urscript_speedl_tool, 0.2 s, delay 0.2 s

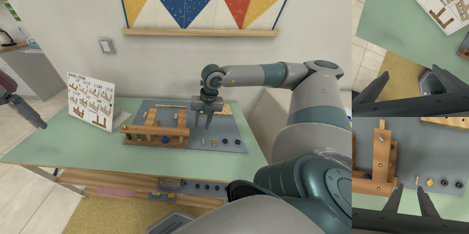R 128 440 398, -1 100 0, 100 1 -7, 42. L -568 331 271, 0 100 0, 88 0 47, 128. Base. Head -28 43. Camera 582, 0 69 73, 100 0 0

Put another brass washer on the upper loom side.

speedl(in_tool([0.007, 0.108, 0.165, 0.00, 0.00, 0.00]), a=5) # right
rq_move(172) # right
speedl(in_tool([0.000, 0.002, -0.001, 0.00, 0.00, 0.00]), a=5) # left
rq_move(0) # left
set_base([0.000, 0.000, 0.00])
set_head([0.00, 0.00])
